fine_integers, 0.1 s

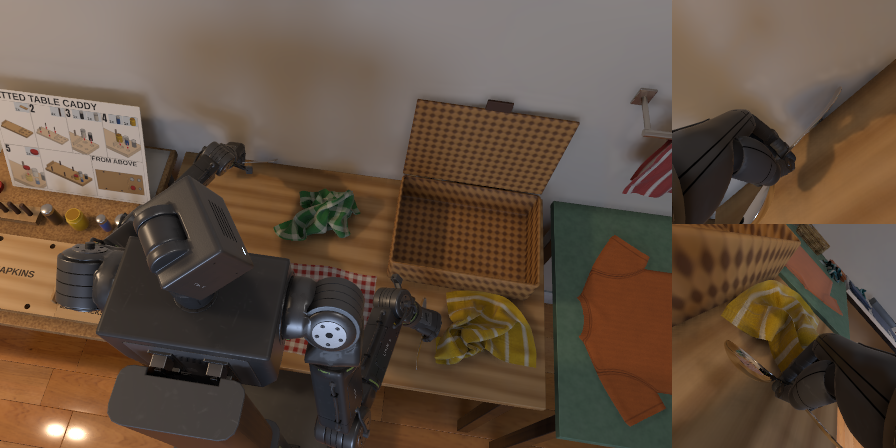R 232 -421 43, -1 0 -100, 2 -100 0, 0, tips 9 39 103, 15 42 105, 3 44 105, -10 41 101, -25 41 92. L 633 149 43, 0 0 -100, -100 0 0, 0, tips 13 -41 102, 17 -47 105, 4 -40 104, -10 -41 102, -23 -41 92. Base. Camera -208 -252 1420, 45 6 -89, 15 -99 1
23186,-42063,4333,-31385,-259,90,0,899,3933,10284,1469,4216,10525,279,4367,10452,-1016,4105,10079,-2456,4094,9229,63257,14899,4301,22234,-22183,34,0,1288,-4054,10234,1665,-4653,10510,381,-4028,10437,-1006,-4124,10150,-2344,-4071,9193,0,0,0

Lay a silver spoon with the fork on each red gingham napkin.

23163,-42012,5475,-31382,-488,91,0,1546,5722,9409,1660,2942,9971,358,3963,10258,-982,4022,10093,-2656,3993,9228,63136,14903,5404,22221,-22185,26,0,1503,-5478,9497,1691,-3653,10097,348,-3703,10257,-1003,-4074,10120,-2342,-4066,9193,14,-8,-6
